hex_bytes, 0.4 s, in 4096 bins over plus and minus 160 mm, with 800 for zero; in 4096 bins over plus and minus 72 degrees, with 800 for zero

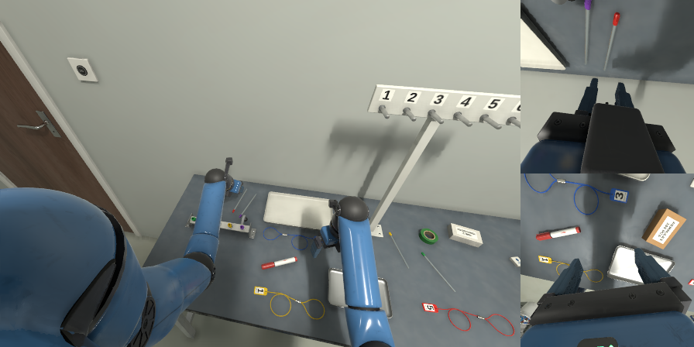R 223 712 375, -5 100 5, 97 3 24, 94. L -102 761 685, 22 81 55, -93 0 37, 34. Base. Head 28 44. Camera 855, 0 70 71, 100 0 0

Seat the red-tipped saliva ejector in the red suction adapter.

8008008008008008000007C77C0B9E7FF80A80FB2F800800800800800
